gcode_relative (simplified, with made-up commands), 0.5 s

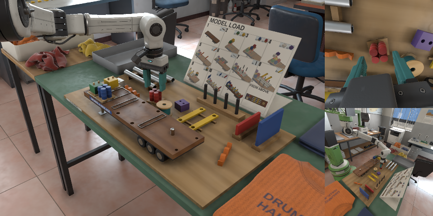R 854 -28 83, 0 -1 -100, -2 -100 1, 57. Base. Camera -16 -607 606, 73 46 -51, 52 -85 -2

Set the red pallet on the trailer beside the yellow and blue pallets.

G91 G1 X1.1 Y-0.5 Z-25.5
